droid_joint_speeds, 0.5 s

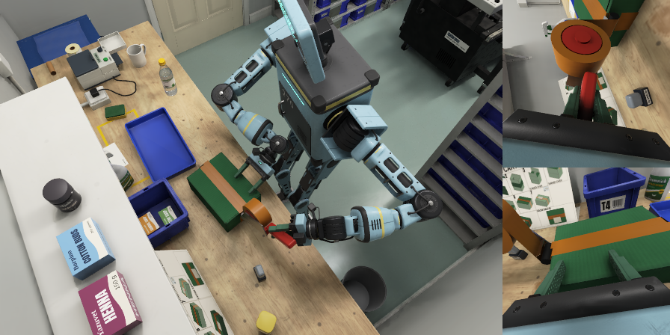R joints 80 -7 -103 107 8 -98 99, 381 151 118, 86 23 -46, 26 -97 0, 80. L joints 127 115 -122 128 103 -27 -139, 385 414 221, 82 -45 -36, -13 48 -87, 22. Torso joints 515. Base. Camera 599 754 1398, -19 -45 -87, -91 42 -2

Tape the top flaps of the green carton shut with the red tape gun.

[0.01, 0.00, 0.00, 0.01, 0.00, -0.01, 0.00, 0.27, 0.12, 0.04, -0.25, -0.07, 0.33, 0.12, -0.35, 1.00, -0.002, 0.000, 0.000, 0.002]
